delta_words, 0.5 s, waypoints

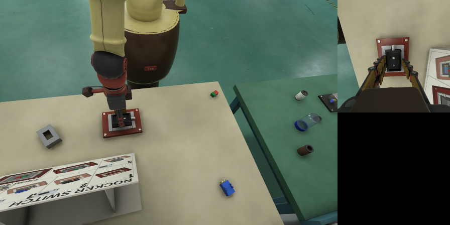R -108 610 340, 0 100 0, 22 0 -98, 49. Camera 665, 11 85 52, 99 -12 0

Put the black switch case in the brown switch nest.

R down 13 close 15
